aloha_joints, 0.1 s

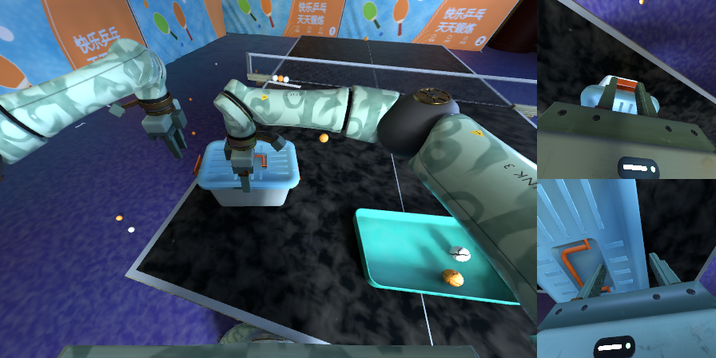R joints 102 -1 -96 74 -119 102 132, 502 59 917, 0 0 -100, -100 -1 0, 76. L joints 96 42 -78 86 128 -122 -4, 563 252 964, 0 0 -100, 100 2 0, 32. Torso joints 270. Base. Head 0 50. Camera 172 0 1300, 64 0 -77, 0 -100 0
[1.670, 0.729, -1.366, 1.500, 2.233, -2.125, -0.063, 0.29, 1.774, -0.009, -1.677, 1.294, -2.071, 1.776, 2.307, 0.69, 0.270, 0.000, 0.000, 0.000, 0.001, 0.872]

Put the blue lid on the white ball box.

[1.616, 0.722, -1.357, 1.496, 2.167, -2.080, -0.092, 0.29, 1.793, -0.008, -1.671, 1.296, -2.062, 1.790, 2.301, 0.69, 0.270, 0.000, 0.000, 0.000, 0.000, 0.872]
